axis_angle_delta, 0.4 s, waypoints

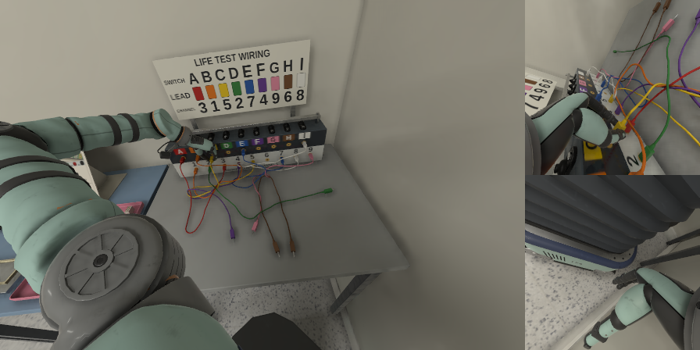R 57 -299 383, -21 -43 -88, 50 72 -47, 81, tips 13 -10 103, 18 89 104, 3 90 105. L 382 573 958, 19 18 -96, -71 71 0, 2, tips 13 -29 104, 13 -49 105, 6 -38 52. Base. Head 41 37. Camera 136 58 1347, 51 52 -68, 65 -76 -10

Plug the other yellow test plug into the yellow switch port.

right position: 0.1 0.0 0.0; rotation: 0.36 -0.92 -0.15 0.2; thumb: 0.0 0.0 0.0; index: 0.0 0.0 0.0; middle: 0.0 0.0 0.0
left position: 0.6 0.4 0.1; rotation: -0.66 0.76 0.00 1.6; gripper: 0.0; thumb: 0.1 -0.8 -0.3; index: 0.1 0.8 -0.3; middle: 0.0 0.1 0.1
base: 0.0 0.0 0.0
